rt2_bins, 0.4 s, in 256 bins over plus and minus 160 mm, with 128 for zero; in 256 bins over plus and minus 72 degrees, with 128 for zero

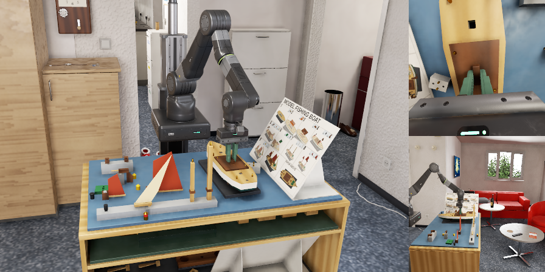R 622 82 111, 0 0 -100, 7 -100 0, 13. Base. Camera 1912 -375 713, -90 24 -35, 25 97 3

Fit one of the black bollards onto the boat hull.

0 128 128 129 128 128 128 200 128 128 128
